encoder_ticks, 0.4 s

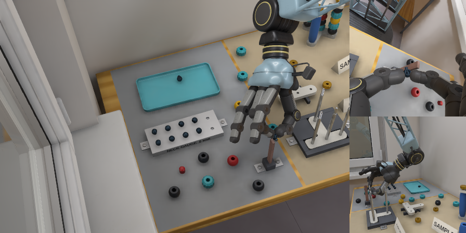R joints 17 54 38 101 0 79 -95, 506 184 873, -78 23 -58, -17 81 56, 7, tips 0 -17 158, 30 94 176, 0 14 161, -30 95 177. Torso joints 448. Base. Camera -47 462 1715, 62 -6 -78, -19 -98 -8
2244,2660,2482,3202,2046,2952,963,7,0,-17,158,30,94,176,0,14,161,-30,95,177,448,0,0,2048

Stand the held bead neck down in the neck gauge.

2242,2657,2482,3186,2054,2958,973,0,0,-6,152,30,94,176,0,-2,153,-30,95,176,448,0,0,2048
